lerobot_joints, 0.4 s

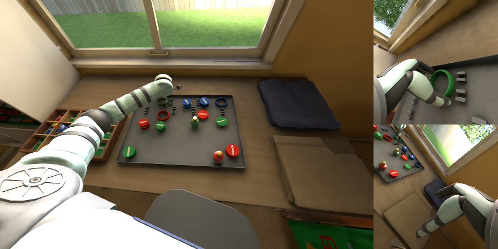R joints 88 147 -61 138 150 -67 9, 298 -364 342, -1 0 -100, 92 39 -1, 81, tips 13 -10 103, 18 89 104, 3 90 105. L joints 51 48 -41 82 59 -110 126, 596 353 18, 0 0 -100, -54 -84 0, 43, tips 12 -1 104, 12 -77 105, 5 -37 62. Torso joints 200. Camera 158 25 548, 51 22 -83, 32 -95 -6
{"right_j1.pos": 87.9, "right_j2.pos": 147.2, "right_j3.pos": -61.0, "right_j4.pos": 137.5, "right_j5.pos": 149.8, "right_j6.pos": -66.6, "right_j7.pos": 9.3, "right_grip.pos": 100, "right_thumb_x.pos": 12.6, "right_thumb_y.pos": -10.4, "right_thumb_z.pos": 103.3, "right_index_x.pos": 17.8, "right_index_y.pos": 89.0, "right_index_z.pos": 104.3, "right_middle_x.pos": 3.4, "right_middle_y.pos": 89.6, "right_middle_z.pos": 105.3, "left_j1.pos": 50.8, "left_j2.pos": 47.8, "left_j3.pos": -40.8, "left_j4.pos": 82.0, "left_j5.pos": 59.3, "left_j6.pos": -109.9, "left_j7.pos": 126.4, "left_grip.pos": 54, "left_thumb_x.pos": 12.5, "left_thumb_y.pos": -0.6, "left_thumb_z.pos": 104.5, "left_index_x.pos": 12.3, "left_index_y.pos": -76.5, "left_index_z.pos": 105.3, "left_middle_x.pos": 5.0, "left_middle_y.pos": -36.7, "left_middle_z.pos": 62.1, "t1.pos": 200.2}

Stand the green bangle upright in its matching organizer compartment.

{"right_j1.pos": 87.9, "right_j2.pos": 147.2, "right_j3.pos": -61.0, "right_j4.pos": 137.5, "right_j5.pos": 149.8, "right_j6.pos": -66.6, "right_j7.pos": 9.3, "right_grip.pos": 100, "right_thumb_x.pos": 12.6, "right_thumb_y.pos": -10.3, "right_thumb_z.pos": 103.3, "right_index_x.pos": 17.8, "right_index_y.pos": 89.0, "right_index_z.pos": 104.3, "right_middle_x.pos": 3.4, "right_middle_y.pos": 89.6, "right_middle_z.pos": 105.3, "left_j1.pos": 50.9, "left_j2.pos": 47.8, "left_j3.pos": -40.7, "left_j4.pos": 82.1, "left_j5.pos": 59.5, "left_j6.pos": -110.1, "left_j7.pos": 126.5, "left_grip.pos": 33, "left_thumb_x.pos": 12.5, "left_thumb_y.pos": -12.8, "left_thumb_z.pos": 104.5, "left_index_x.pos": 13.2, "left_index_y.pos": -65.2, "left_index_z.pos": 105.3, "left_middle_x.pos": 5.0, "left_middle_y.pos": -36.7, "left_middle_z.pos": 58.2, "t1.pos": 200.2}
